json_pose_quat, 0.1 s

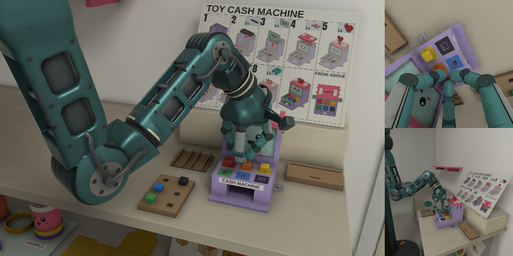R 474 54 94, 13 11 -99, -94 33 -9, 8, tips 0 -14 151, 10 6 150, -10 6 150. Base. Camera 31 -450 456, 49 77 -42, 85 -52 3
{"arm": {"position": [0.474, 0.054, 0.094], "rotation": [0.085, -0.579, 0.811, 0.007], "gripper": 0.008, "thumb": [0.000, -0.014, 0.151], "index": [0.010, 0.006, 0.150], "middle": [-0.010, 0.006, 0.150]}, "base": [0.000, 0.000, 0.000]}

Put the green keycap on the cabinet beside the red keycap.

{"arm": {"position": [0.422, 0.075, 0.095], "rotation": [0.057, -0.580, 0.812, 0.008], "gripper": 0.028, "thumb": [0.000, -0.022, 0.153], "index": [0.020, 0.011, 0.153], "middle": [-0.020, 0.011, 0.153]}, "base": [0.000, 0.000, 0.001]}
